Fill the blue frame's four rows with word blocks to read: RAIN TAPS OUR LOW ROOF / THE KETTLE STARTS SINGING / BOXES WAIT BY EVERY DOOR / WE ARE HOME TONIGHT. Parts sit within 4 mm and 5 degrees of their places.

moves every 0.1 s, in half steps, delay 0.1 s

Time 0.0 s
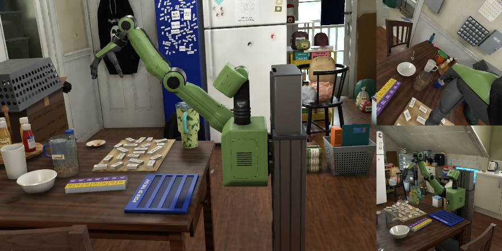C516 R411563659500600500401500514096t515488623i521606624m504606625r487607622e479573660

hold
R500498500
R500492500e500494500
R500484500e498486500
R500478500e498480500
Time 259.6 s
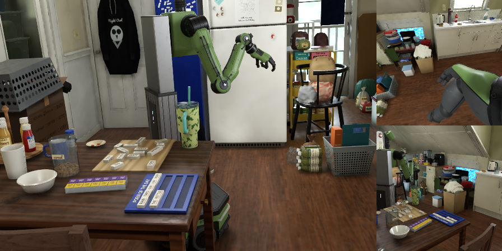C516 R603593834520583552582515445077t515501624i524593625m506593625r490540566e535607796

R501500502500500500500
hold
hold
hold
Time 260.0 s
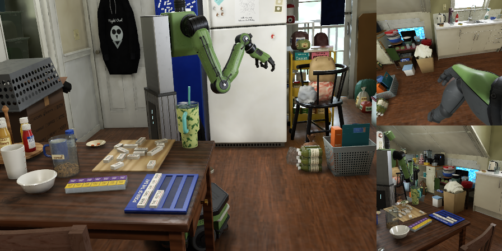C516 R603593835520583553582515445077t515501624i524593625m506593625r490540566e534607796

hold
hold
hold
B499500499
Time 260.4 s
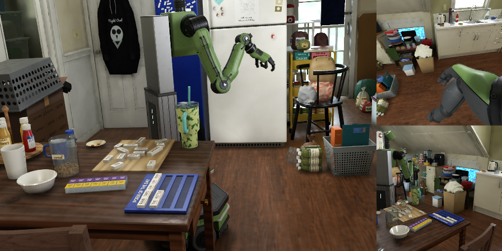C516 R603593835520583553582515445077t515501624i524593625m506593625r490540566e534607796

B493500494
B484500485
B474501474
R493496496 B464501463
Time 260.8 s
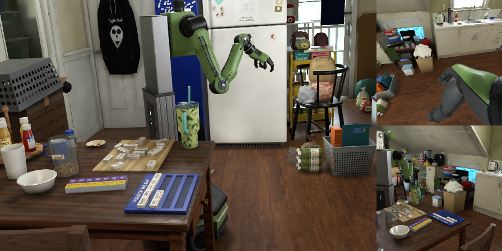C516 R600593832520583552581515444077t515501624i524593625m506593625r490540566e532607795

B455502455
B447503449
R497498499 B441504443
B436504440
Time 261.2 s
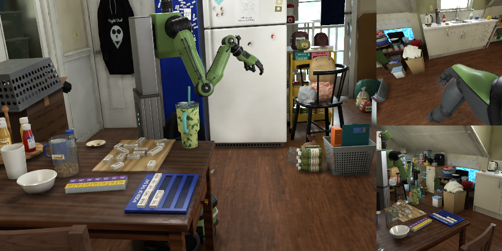C516 R580593810527583549574515434077t515501624i524593625m506593625r490540566e511607782

B431505437
B428505435
B427506434
B427506435
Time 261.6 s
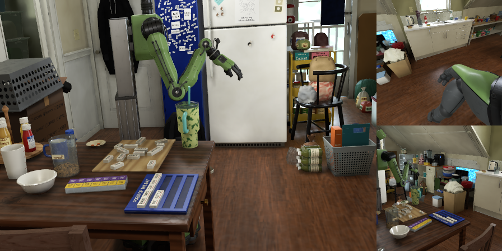C516 R547593782535583544561515422077t515501624i524593625m506593625r490540566e475607768

B428505437
B430505442
B434505444
B439504448
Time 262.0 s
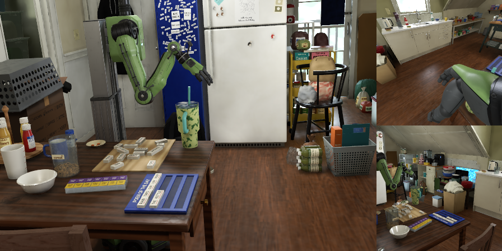C516 R508593761543583537546515412077t515501624i524593625m506593625r490540566e435607760

B446503456
B455503463
B463502468
B472502477
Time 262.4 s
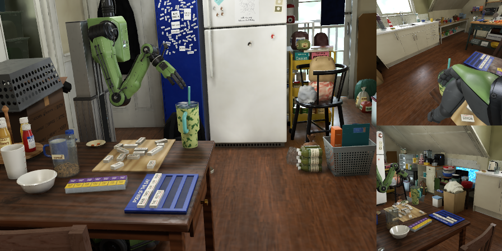C516 R478593750547583531534515407077t515501624i524593625m506593625r490540566e403607759

R504502501 B481501486
B491501494
hold
hold
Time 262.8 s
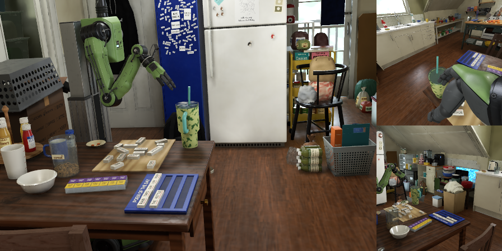C516 R468593749548583529531515406077t515501624i524593625m506593625r490540566e391607760

hold
hold
hold
hold
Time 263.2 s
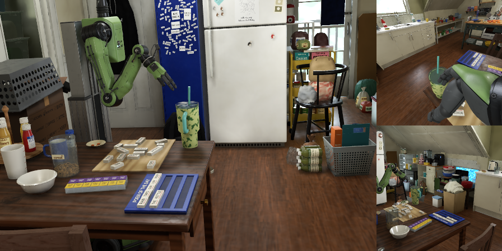C516 R469593748548583529531515406077t515501624i524593625m506593625r490540566e392607760

hold
hold
hold
R486516485496504505500 B500500500
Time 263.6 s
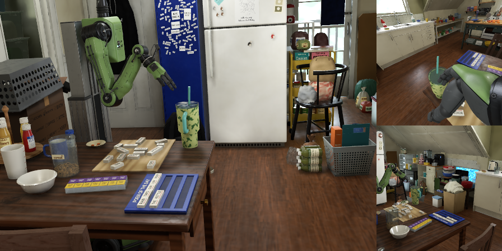C516 R469593748548583529531515406077t515501624i524593625m506593625r490540566e391607760

R472534467493508510500
R453552448488510513500
R441560439485512514500
R433560433483512517500
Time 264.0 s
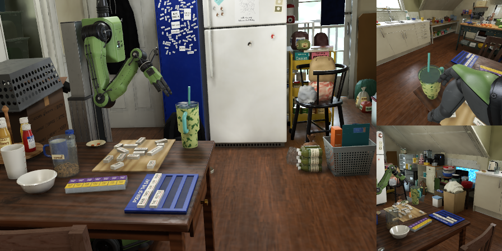C516 R461602739543588520523510403077t515501624i524593625m506593625r490540566e378607752

R428556432483510517500
R425554433480506517500
R421552435479504519500
R420546436480500520500
